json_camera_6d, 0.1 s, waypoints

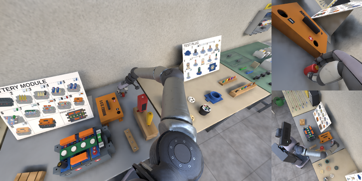R -94 22 800, 0 66 75, -99 11 -10, 15, tips 13 26 104, 20 55 105, 5 52 105, -9 34 49. Base. Head -48 49. Camera 643, 0 -66 -75
{"arm": {"position": [-0.094, 0.022, 0.800], "rotation": [0.144, 0.740, -0.657, -0.990, 0.106, -0.098], "gripper": 0.015, "thumb": [0.013, 0.026, 0.104], "index": [0.020, 0.055, 0.105], "middle": [0.005, 0.052, 0.105], "ring": [-0.009, 0.034, 0.049]}, "base": [0.000, 0.000, 0.000], "head": [-0.844, 0.847]}

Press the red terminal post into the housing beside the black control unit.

{"arm": {"position": [-0.094, -0.009, 0.735], "rotation": [0.155, 0.739, -0.656, -0.988, 0.114, -0.106], "gripper": 0.000, "thumb": [0.014, 0.038, 0.101], "index": [0.019, 0.049, 0.103], "middle": [0.005, 0.047, 0.103], "ring": [-0.009, 0.035, 0.048]}, "base": [0.000, -0.001, 0.001], "head": [-0.842, 0.845]}
